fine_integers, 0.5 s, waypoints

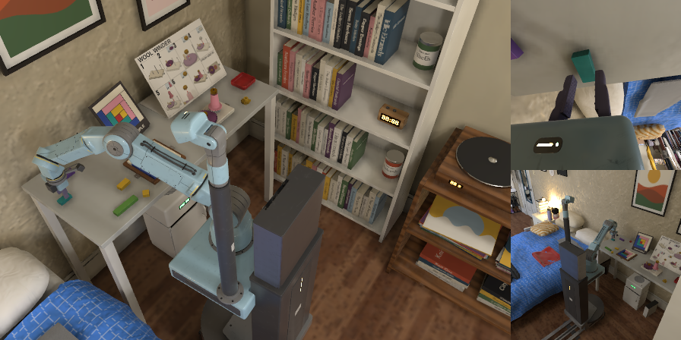R 685 202 43, 0 0 -100, -100 4 0, 29. Base. Camera -537 758 1393, 37 -57 -73, -84 -54 -1
68529,20215,4324,21694,-22662,-37,2942,0,0,0

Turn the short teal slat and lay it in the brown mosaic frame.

68755,20179,2169,21748,-22718,-18,3223,1,-2,0
